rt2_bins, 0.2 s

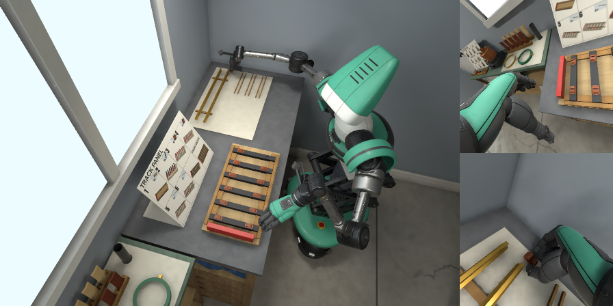R 526 -733 831, 15 -4 -99, -12 -99 2, 16, tips 16 25 124, 15 69 125, 6 43 74, -10 40 66, -21 40 59. L 515 386 1026, 1 -1 -100, -99 -17 -1, 96, tips 15 12 123, 21 -106 124, 4 -106 125, -13 -107 122, -28 -104 102. Base. Camera 743 841 2046, -8 -60 -80, -99 13 0

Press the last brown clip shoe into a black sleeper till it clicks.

0 129 128 126 128 128 128 212 128 128 128 128 128 128 128 128 128 128 128 128 128 128 128 128 128 128 128 128 128 0 128 128 128 128 128 128 128 128 128 128 128 128 128 128 128 128 128 128
